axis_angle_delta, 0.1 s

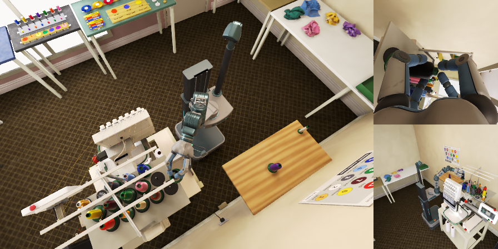R 412 -532 490, 58 -76 -31, -44 -60 67, 40, tips 0 -40 157, 20 0 151, 0 20 151, -40 0 157. Base. Camera 525 -544 1338, -31 21 -93, 54 84 1

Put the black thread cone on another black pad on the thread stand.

position: -2.7 -4.8 0.3; rotation: -0.15 -0.09 -0.98 8.6; gripper: 2.5; thumb: 0.0 1.4 -0.4; index: 0.0 0.0 0.0; middle: 0.0 0.0 0.0; ring: 2.1 -0.3 -0.7
base: 0.0 0.0 0.0
